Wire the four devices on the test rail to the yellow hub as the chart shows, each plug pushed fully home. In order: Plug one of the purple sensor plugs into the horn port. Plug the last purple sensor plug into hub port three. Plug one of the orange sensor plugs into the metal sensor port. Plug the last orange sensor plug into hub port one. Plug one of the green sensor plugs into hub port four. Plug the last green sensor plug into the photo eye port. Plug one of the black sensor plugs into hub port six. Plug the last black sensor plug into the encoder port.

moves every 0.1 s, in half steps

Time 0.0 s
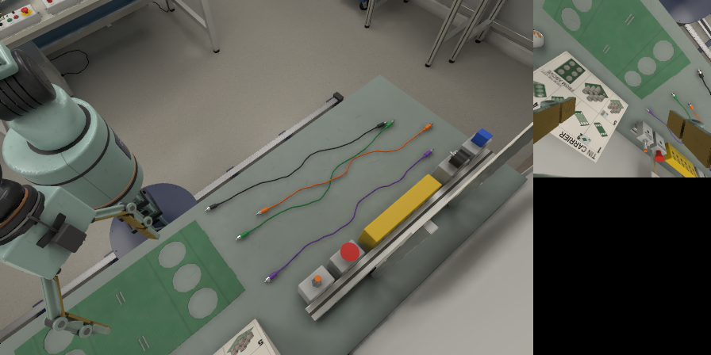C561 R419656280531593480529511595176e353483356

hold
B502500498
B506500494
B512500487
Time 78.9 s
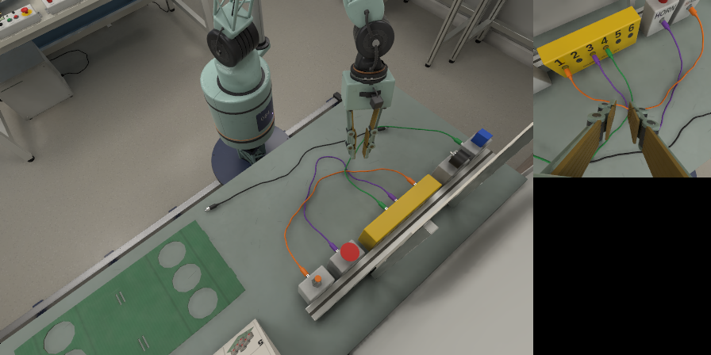C561 R551707382502594466400503501027e496534457

R397502472499528506500
R395502471499528506500
R395500471499528504500
R395500471499530504500
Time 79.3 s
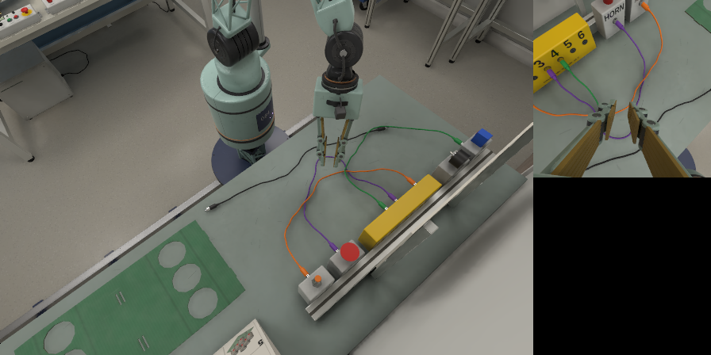C561 R528707376496594468402503521027e487532456

R397502472499530506500
R395502471499528506500
R395502471499528506500
R395502471499528506500
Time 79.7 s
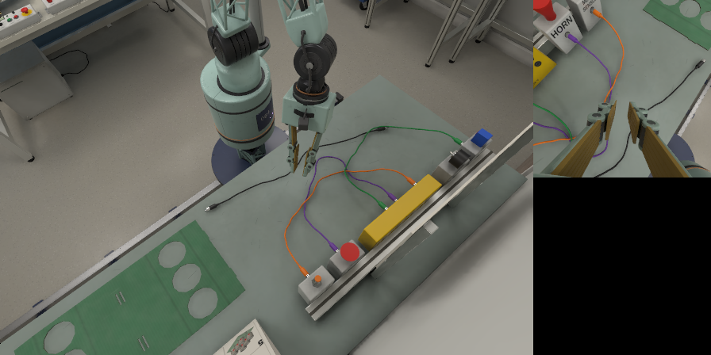C561 R505708370489595470409502541027e479531453

R395504469499528506500
R393504471497528506500
R395506471497528506500
R395506473499528506500
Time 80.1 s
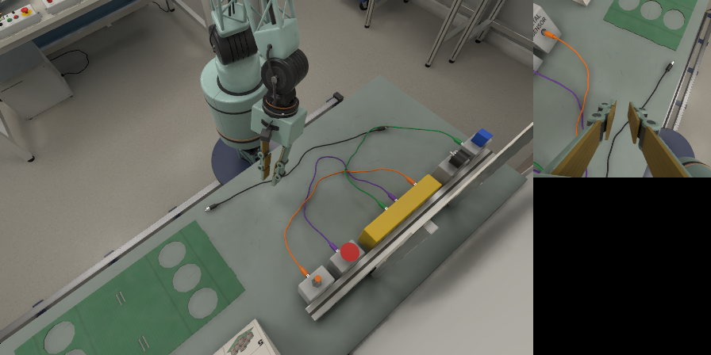C561 R483709364483595473418502558027e473532449

R395508471499528506500
R395510471499528506500
R397510472499528506500
R397512472499528506500
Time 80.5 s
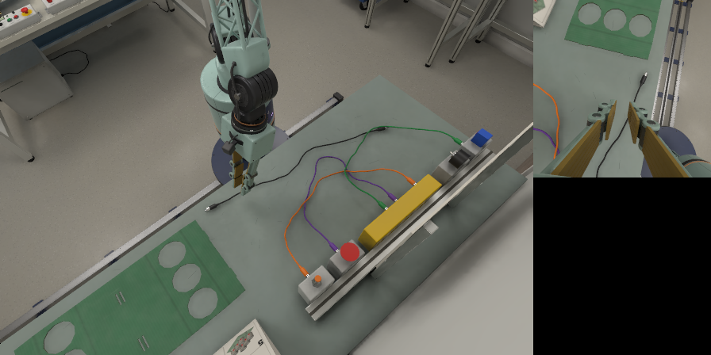C561 R460712358478595478432501573027e466533442

R399516472499528506500
R409518475499528506500
R422518479499526506500
R442514484497524506500
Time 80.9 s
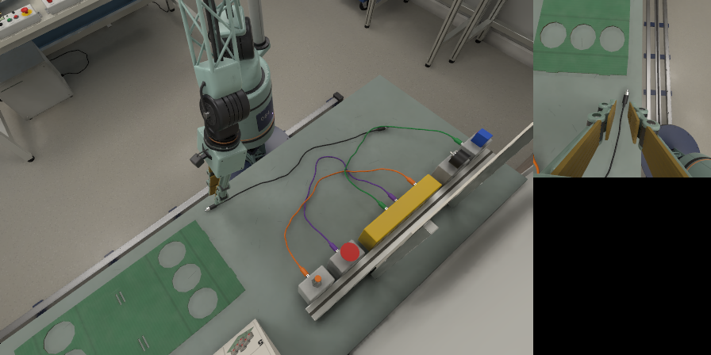C561 R442716354474595484447501585027e459536433

R459512488497520506500
R477508493499514506500
hold
hold
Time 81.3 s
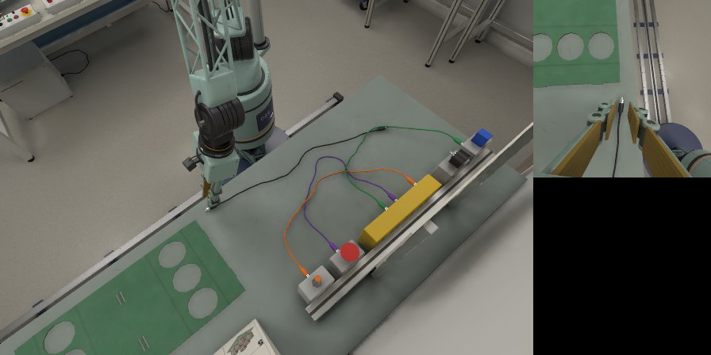C561 R438717353471595486455500589027e458538428

hold
hold
hold
R498512498
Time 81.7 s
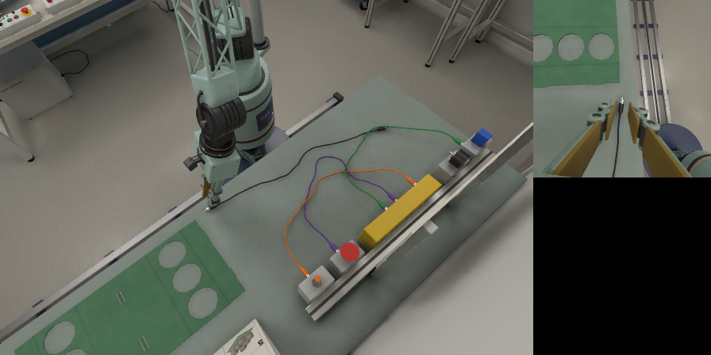C561 R438717352471594485455500589027e458538428

R498526498
R498536498
R498536500
R500538500
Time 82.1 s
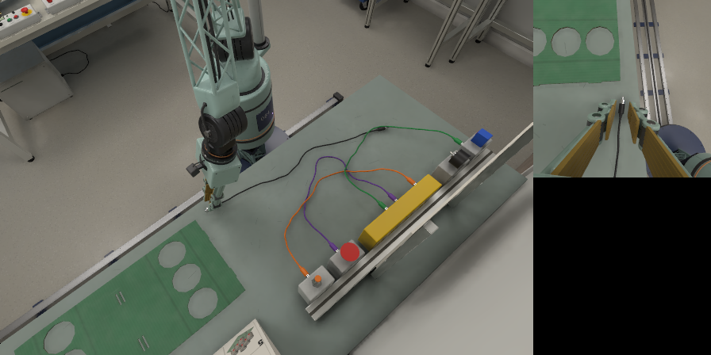C561 R437725352471594485455500589027e459541421

R500536500
R500528500
R500520500
hold
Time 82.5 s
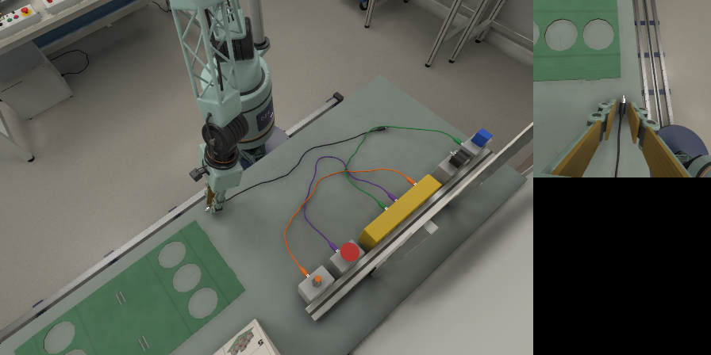C561 R437731352471594485455500589027e459544415

R500502500
R500502500
hold
R500502500500498500490
R500502500500498500490
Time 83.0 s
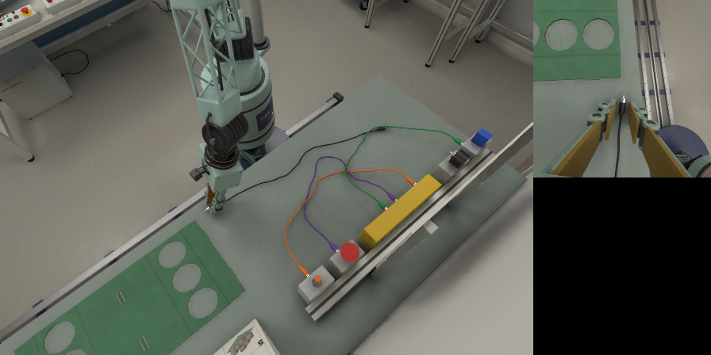C561 R437731352471594485454500589026e459544415

R500502500500500500490
R500500500500500500483
hold
hold
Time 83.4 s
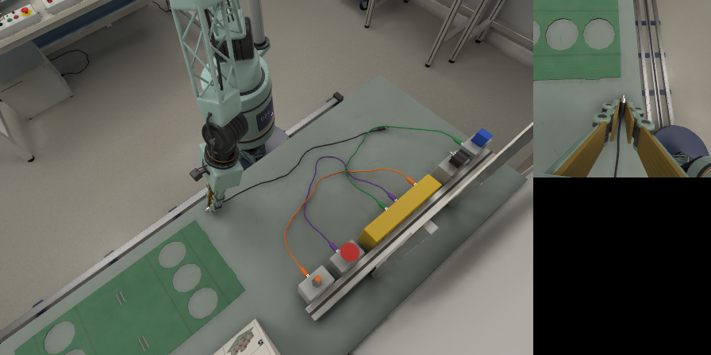C561 R437731352471594485454500589013e459544415

R500498500
R500490500
R496478497
R481468489
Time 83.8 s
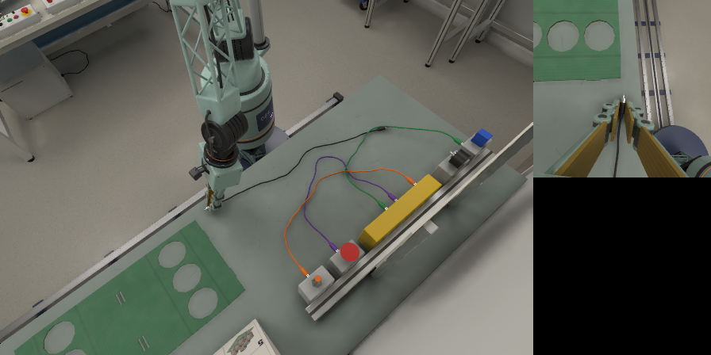C561 R437728352471594485454500589012e459543417

R462466481
R445478472
R434490465
R429496462
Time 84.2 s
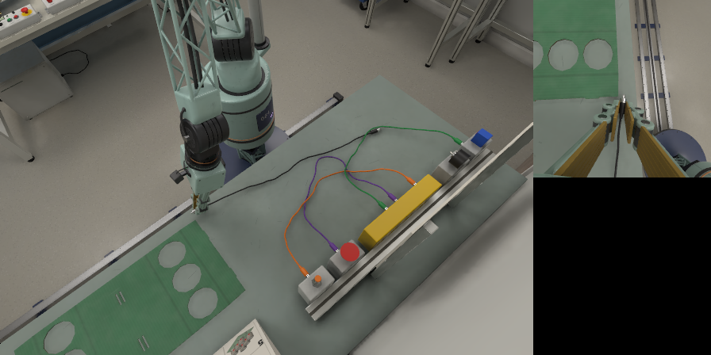C561 R426724346472595486454500589012e452542419

R429498462
R434498465
R444498468
R461498478
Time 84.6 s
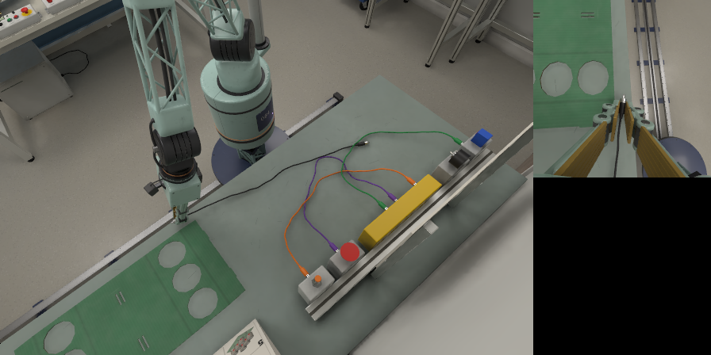C561 R412723339472595486454500589012e444544415

R474498486
R489498494
hold
hold
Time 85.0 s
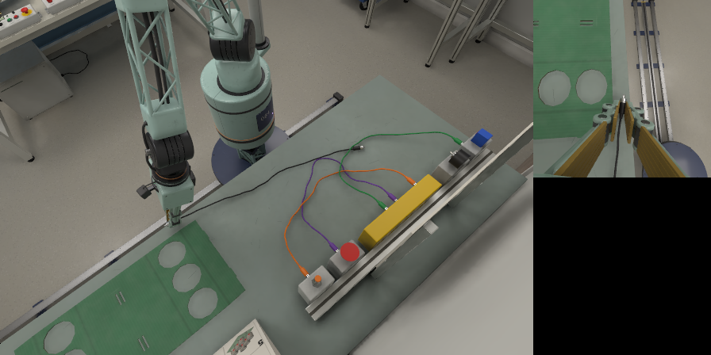C561 R408723337471595485454500589012e443545414

R500500500
hold
hold
hold
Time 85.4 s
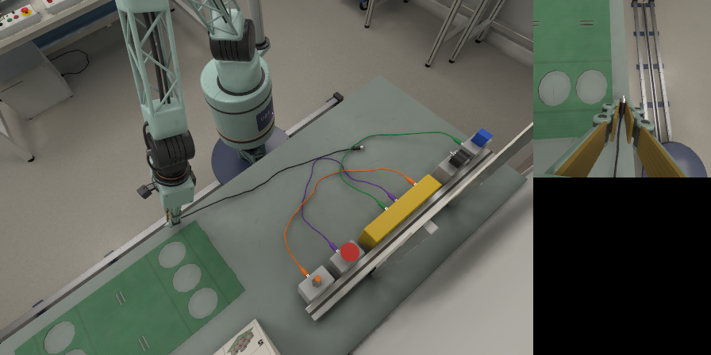C561 R408723337471594485454500589012e443545414

R500484500
R504468499500498500500
R530456502500490500500
R556456502500480500500
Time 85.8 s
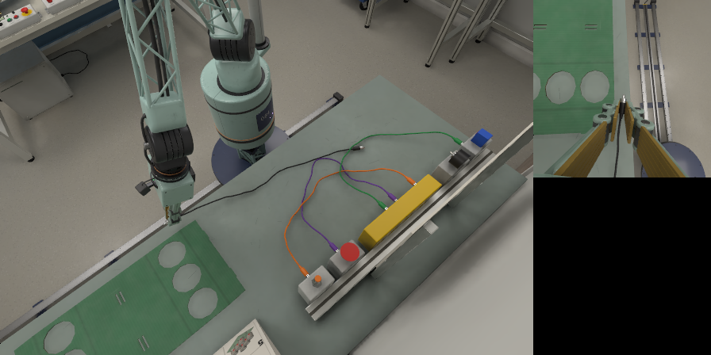C561 R411718337471594484451500587012e445542419

R582464503500472500500
R596478503502468498500
R602490504502466498500
R602494504501464496500
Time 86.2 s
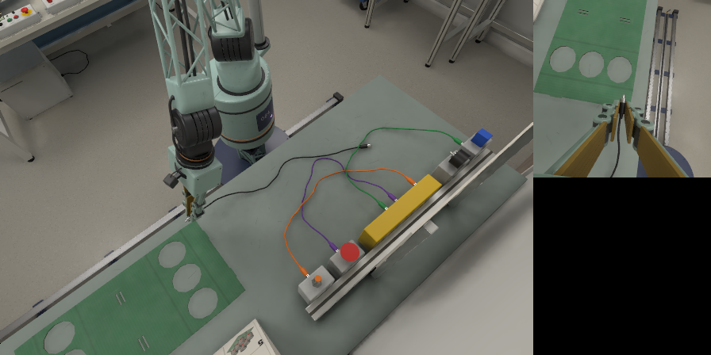C561 R431711338474594478433499574012e454538428

R604500504501464494500
R604502506503464494500
R604504506503464496500
R604504506501464496500
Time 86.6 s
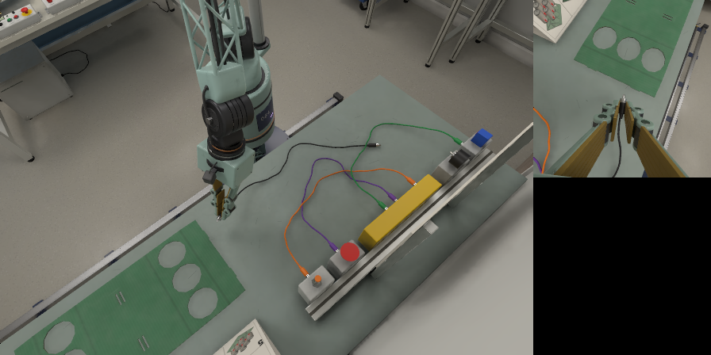C561 R453711338480594472416498554012e461536431

R606504505501464494500
R604504506503464494500
R604504506503464494500
R606504507501464494500
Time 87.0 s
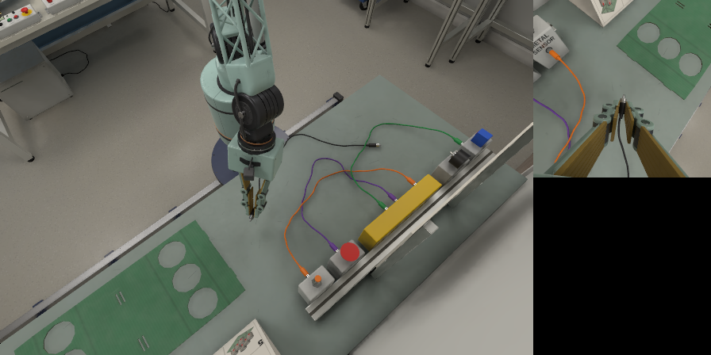C561 R475711339488594469405498530012e469536434

R604504506501464494500
R604504506503464494500
R606504505503464494500
R606504505501462496500
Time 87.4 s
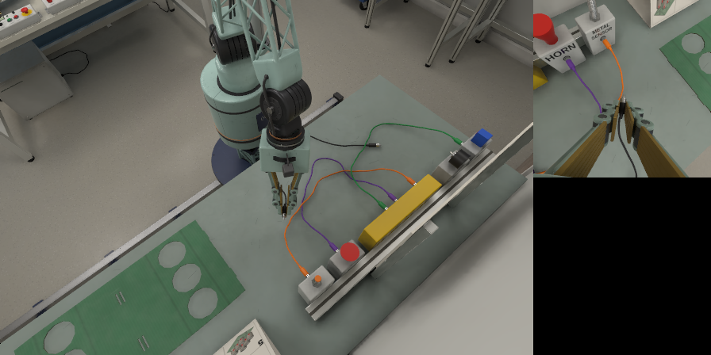C561 R498711340497594467400498504012e476537434

R606504505501462496500
R606504507501464494500
R604508504501464494500
R603510502501464496500
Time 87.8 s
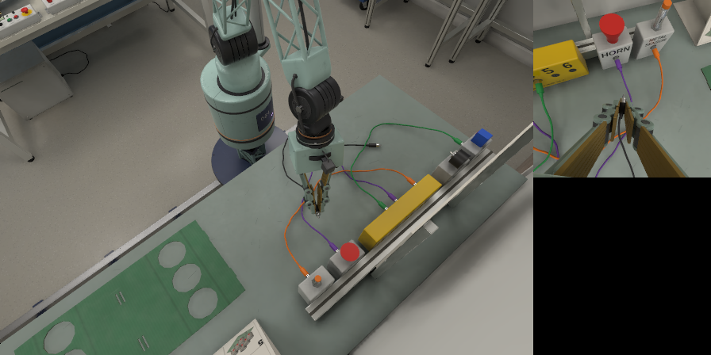C561 R521711340505594467403498478012e483538433

R604514496503464496500
R600518492503464494500
R585526485501464494500
R565528485499464494500
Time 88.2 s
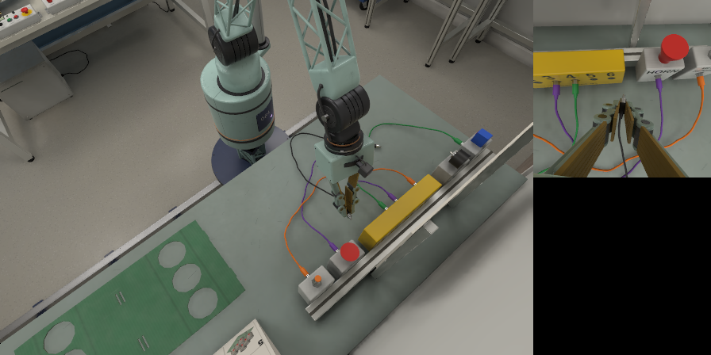C561 R541715338513595471412498453012e492543427

R541524483499470494500
R522518487501476496500
R509510491
R505504497500496498500
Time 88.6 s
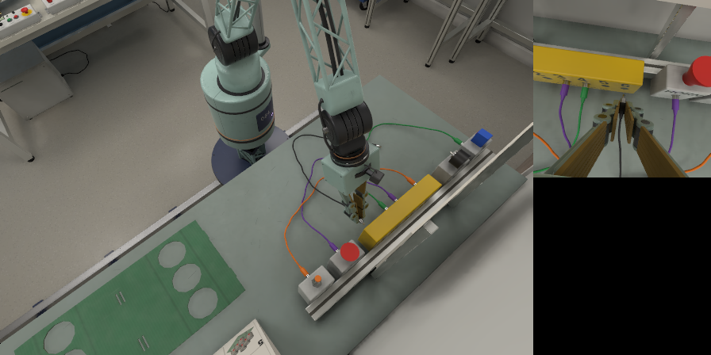C561 R547719336520595474421500439012e494546421

R500500500
hold
hold
hold
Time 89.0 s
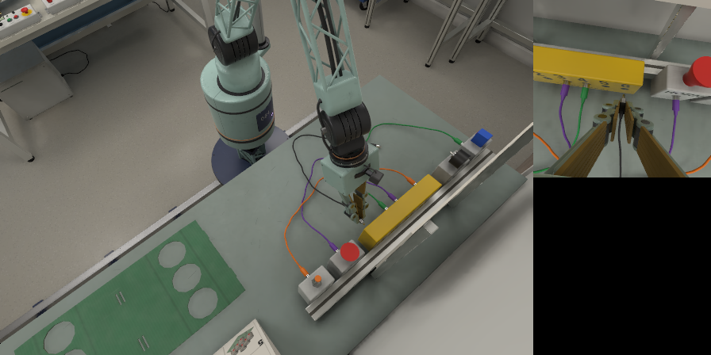C561 R547719336520594474421500438012e494546421

R502500498
R505500495
R505500493
R505500493
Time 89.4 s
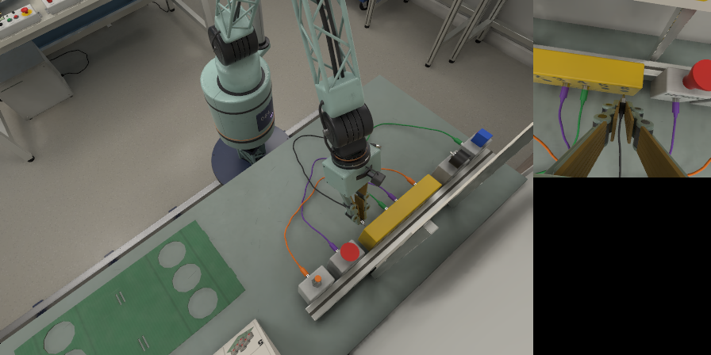C561 R548719334520595474421500438012e494547420

R505500495
R505502493
R507500491
R507500491
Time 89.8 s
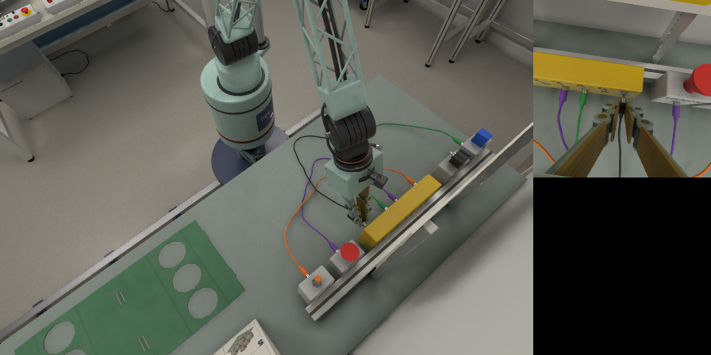C561 R549719333520595475421500438012e495547419

R508498489
R508500489
R510500487
R510500487
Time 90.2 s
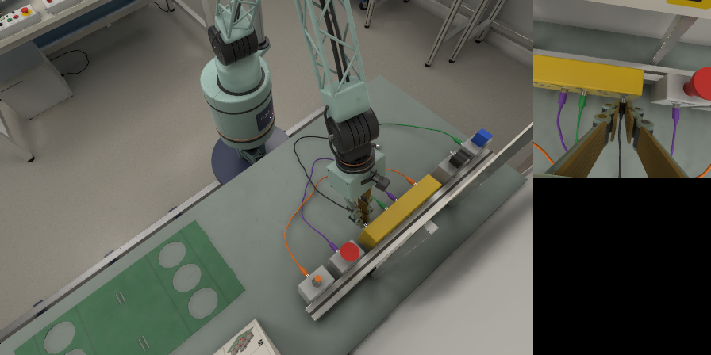C561 R550719332519595475421500438012e496548418

R510500487
hold
hold
R503498494498500498510
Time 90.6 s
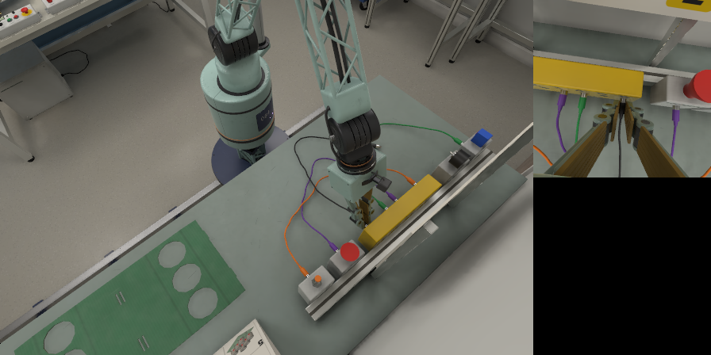C561 R550719331520595475421500438012e496548418

R500498498
hold
R497500504
hold
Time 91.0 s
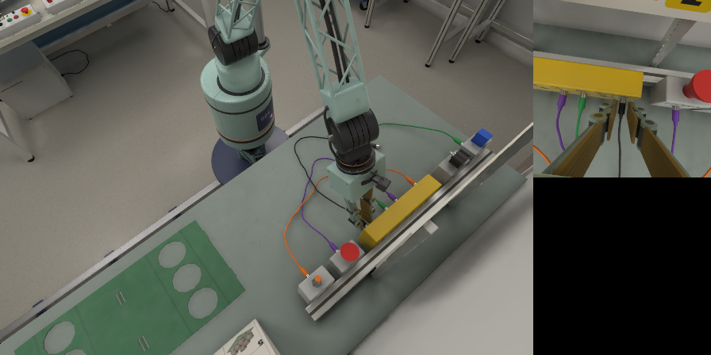C561 R550719331520595475421500438023e496548418

R500500502500500500490
hold
hold
hold
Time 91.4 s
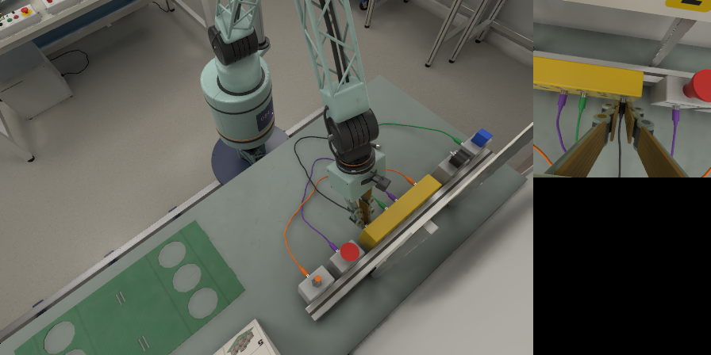C561 R550719331520595475421500438014e496548418

hold
hold
R500500500500500500513
hold
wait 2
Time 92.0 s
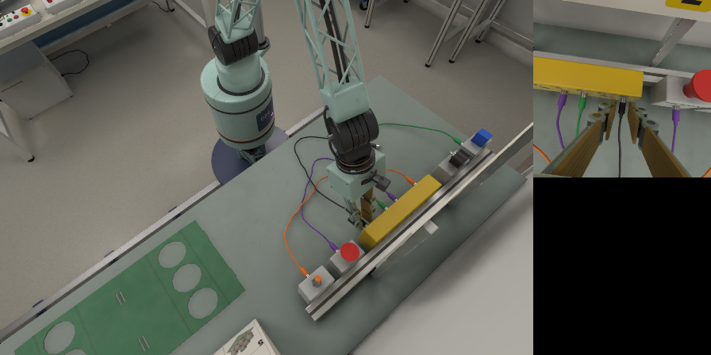C561 R550719331520595475421500438027e496548418

hold
hold
R497492504
R493480507
R491464523
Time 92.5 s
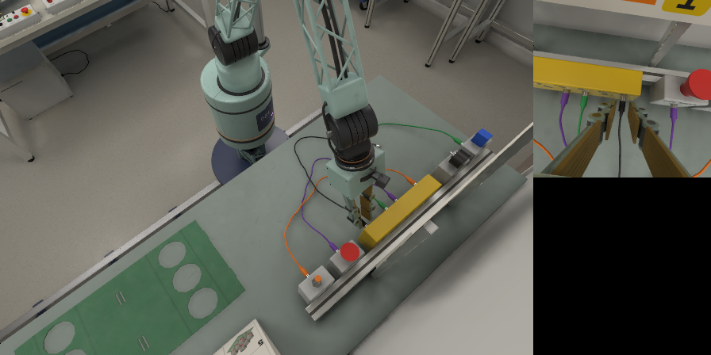C561 R549716333520595474421500438027e495547420

R492452541500498500500
R501452565502492500500
R516468585506484503500
R529488599510478503500
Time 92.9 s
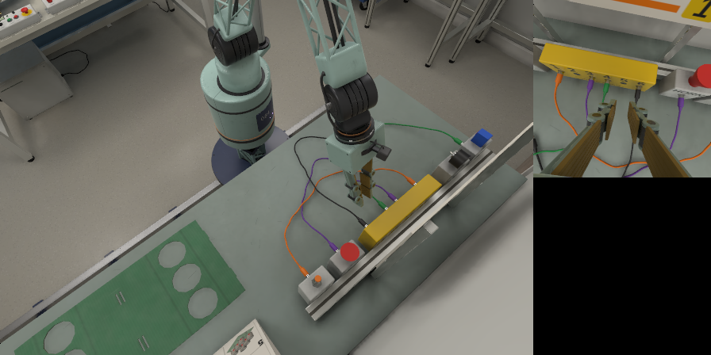C561 R551707348522595477427500432027e490540433

R536498604512474504500
R536504602512472504500
R539508600512472504500
R536512602514472502500
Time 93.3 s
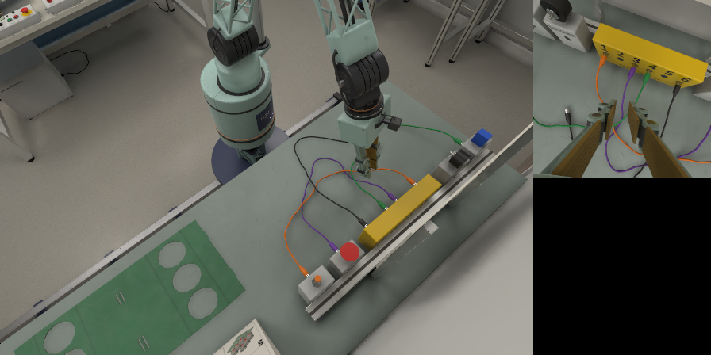C561 R559708370522597487441502419027e492537441

R538518602514472502500
R537522600514472502500
R537524596514472502500
R533526585514472502500
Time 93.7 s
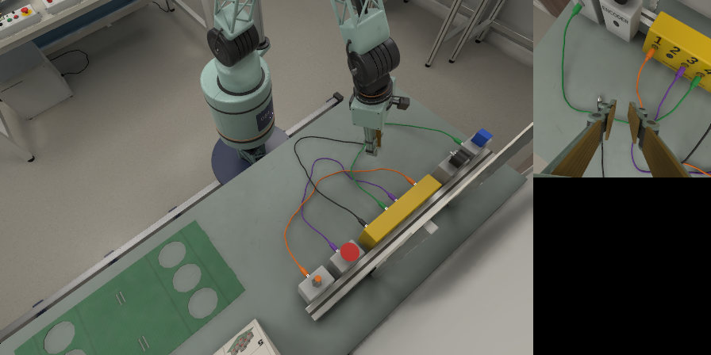C561 R567713391521598498458507409027e498537446

R526526572514472502500
R519522553514476502500
R513516534512480500500
R507510519510486499500
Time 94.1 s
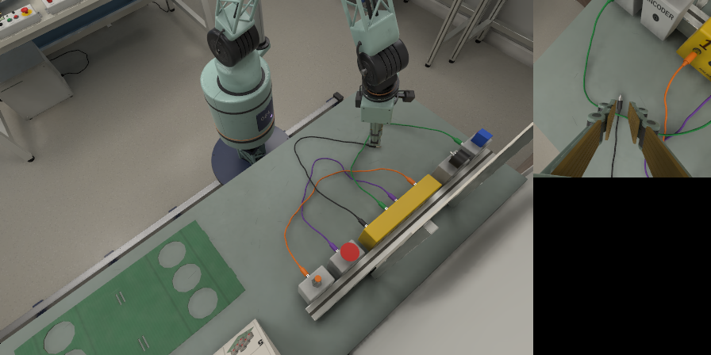C561 R571717402519598507474512404027e503540445

hold
R500502502
hold
hold
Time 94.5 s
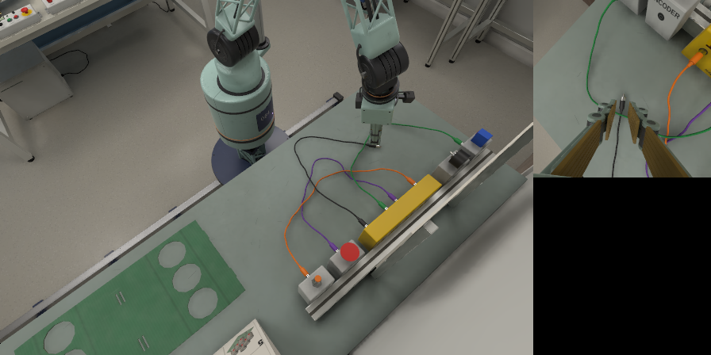C561 R571717402519598509475514404027e504540443

R501510504495500495495
R503518508489500490500
R500522512486500488500
R501520510484500486500
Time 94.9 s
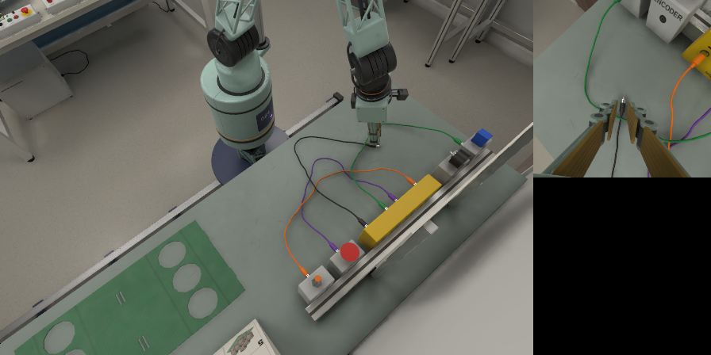C561 R572721404525597502476508403022e504540445

R499518508484500488500
R497516504489500492500
R498514502493500495500
R500512500495500495500
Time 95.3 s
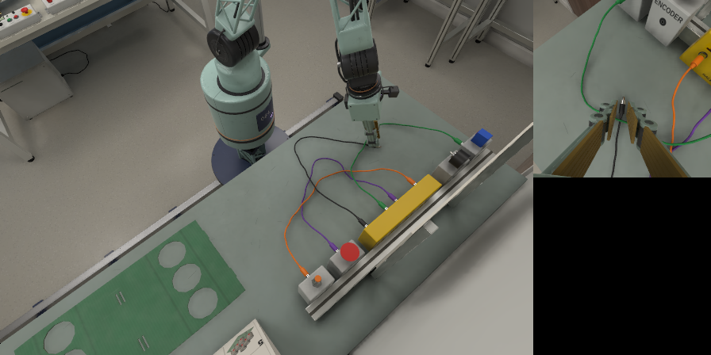C561 R571724405531595494476502403022e504539446

R500512502495500495500
R498520500
R498528500
R498526500
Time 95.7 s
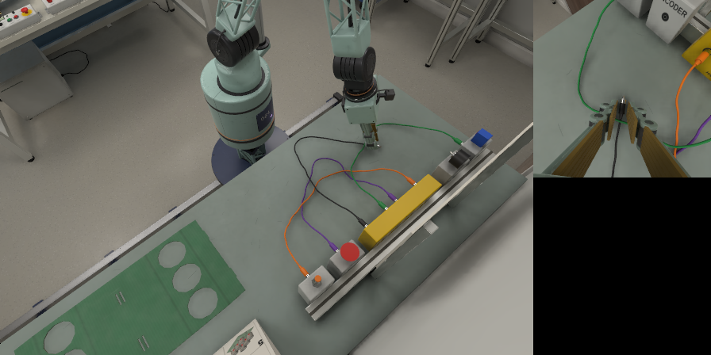C561 R571729405532594492476500403022e507541444

R500516502
R500508500
hold
hold
